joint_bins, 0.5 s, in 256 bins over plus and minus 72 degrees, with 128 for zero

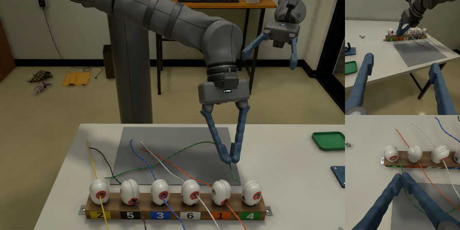R joints 85 -10 -111 51 83 -72 -80, 716 92 84, 55 -6 -83, -10 -99 0, 0. L joints 112 101 -146 119 0 24 -132, 444 334 161, 68 -68 -27, -71 -71 0, 124. Camera 1130 -154 520, -79 23 -57, 28 96 0

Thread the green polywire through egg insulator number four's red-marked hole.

125 117 125 117 124 122 144 0 128 128 128 128 128 128 128 255
